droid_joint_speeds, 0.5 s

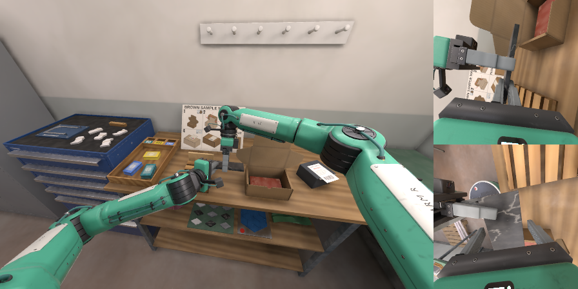R joints 97 4 -97 64 -64 97 -31, 611 47 173, -35 0 -94, 94 0 -35, 96. L joints 43 39 -56 131 5 -68 152, 589 90 175, 88 -33 -33, -35 0 -94, 9. Torso joints 634. Base. Camera 144 15 593, 82 13 -56, 15 -99 0

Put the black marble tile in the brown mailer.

[0.00, 0.00, 0.00, -0.01, 0.00, 0.01, 0.00, 0.41, 0.00, 0.00, 0.00, 0.00, 0.00, 0.00, 0.00, 1.00, 0.000, 0.000, 0.000, 0.000]
